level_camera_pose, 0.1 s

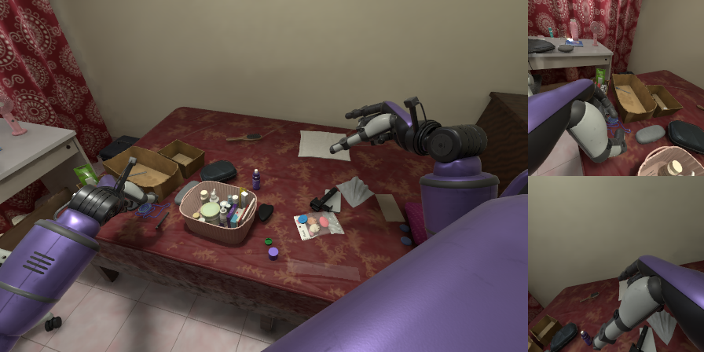R 278 427 744, -71 55 43, 44 -13 89, 122, tips 26 -19 216, 27 182 217, 10 76 130, -17 71 115, -37 68 105. L -448 670 678, 32 75 58, 90 -4 -44, 20, tips 29 -47 198, 30 -110 198, 11 -76 130, -17 -70 116, -38 -68 105. Camera 859, 0 65 76, 100 -1 0
R569607436429555543544487589122t500500500i500500500m500500500r500500500l500500500 L388668420532575558590496456020t500500500i500500500m500500500r500500500l500500500

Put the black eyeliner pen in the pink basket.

R569607436428555543544487589122r500500501 L388677423523580555592499462014t500494497i500502500m500500501l501500500
